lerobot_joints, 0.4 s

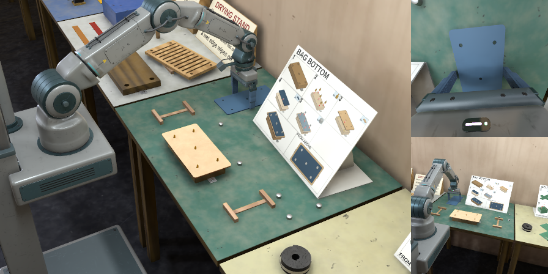R joints -6 61 -3 64 0 55 6, 715 42 16, 0 -5 -100, 2 100 -5, 110. Torso joints 508. Base. Camera -190 -1349 1090, 38 70 -60, 88 -48 0
{"j1.pos": -6.3, "j2.pos": 61.0, "j3.pos": -3.1, "j4.pos": 64.3, "j5.pos": -0.4, "j6.pos": 55.3, "j7.pos": 6.0, "grip.pos": 100, "t1.pos": 507.8, "forward.pos": 0.0, "left.pos": 0.0, "turn_left.pos": 0.0}

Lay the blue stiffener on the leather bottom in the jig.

{"j1.pos": -4.4, "j2.pos": 61.0, "j3.pos": -1.5, "j4.pos": 64.8, "j5.pos": 1.0, "j6.pos": 54.6, "j7.pos": 4.2, "grip.pos": 100, "t1.pos": 507.7, "forward.pos": 0.0, "left.pos": 0.0, "turn_left.pos": 0.0}
